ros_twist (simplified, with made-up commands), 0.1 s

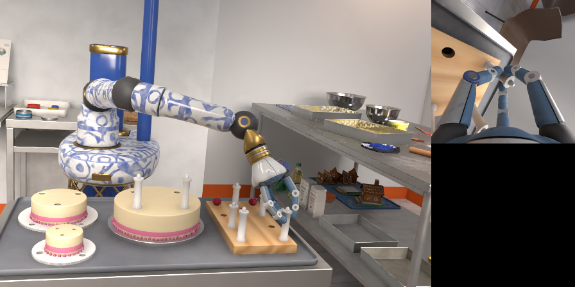R 602 531 88, 45 44 -78, 84 10 53, 13, tips 0 -11 147, 10 4 147, -20 11 147. Base. Camera 1620 207 480, -97 12 -21, 11 99 9

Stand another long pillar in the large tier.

twist: {linear: {x: 0.000, y: 0.000, z: 0.000}, angular: {x: 0.00, y: 0.00, z: 0.00}}
gripper: {position: 0.000}
thumb: {thumb_x: 0.000, thumb_y: 0.000, thumb_z: 0.000}
index: {index_x: 0.000, index_y: 0.000, index_z: 0.000}
middle: {middle_x: 0.000, middle_y: 0.000, middle_z: 0.000}
cmd_vel: {linear: {x: 0.000, y: 0.000}, angular: {z: 0.00}}
